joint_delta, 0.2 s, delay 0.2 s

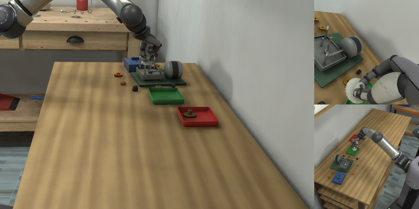R joints 151 40 -97 87 81 -69 -81, 167 -642 130, 21 19 -96, 67 -74 0, 3, tips 12 29 105, 13 50 106, 6 38 53, -8 36 47. Torso joints 714. Base. Camera -1416 -1042 549, 92 21 -34, 24 -97 4

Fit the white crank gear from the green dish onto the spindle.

R504491498504488485490497t501510497i501491497m500500500r500500500 B500500500
